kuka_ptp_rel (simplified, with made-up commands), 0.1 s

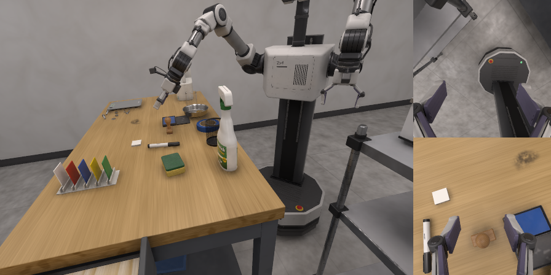R joints 137 12 85 -60 -42 -85, 676 -452 1055, 30 -51 -81, -88 -48 -2, 64. L joints 163 0 124 0 -38 0, 432 249 1058, 0 0 -100, 0 -100 0, 96. Torso joints 641. Camera 1322 264 1339, -73 -52 -45, -55 83 -7

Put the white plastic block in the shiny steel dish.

R: PTP_REL {A1 -3.59, A2 -0.25, A3 -6.59, A4 2.19, A5 0.95, A6 -5.70}
